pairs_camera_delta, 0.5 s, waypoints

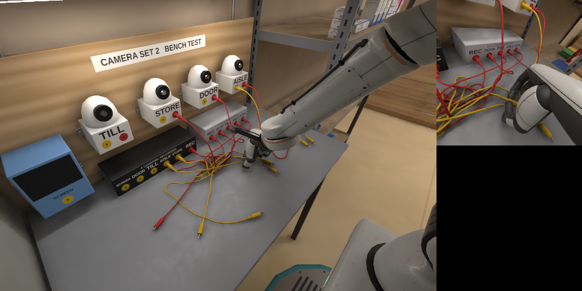R 103 60 793, -26 71 65, 24 -60 76, 0, tips 24 53 153, 26 80 156, 9 63 90, -14 60 80, -31 59 73. Base. Camera 1344, 0 -78 -63

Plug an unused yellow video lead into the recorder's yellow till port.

position x=-8 y=-21 z=-22 rotation rx=+0.3 ry=+6.9 rz=+5.8 thumb thumb_x=+4 thumb_y=+25 thumb_z=-13 index index_x=+5 index_y=-24 index_z=-15 middle middle_x=+0 middle_y=+1 middle_z=-1 ring ring_x=+0 ring_y=+1 ring_z=+0 little little_x=+1 little_y=+0 little_z=+0 | base forward=+0 left=+0 turn_left=+0.0
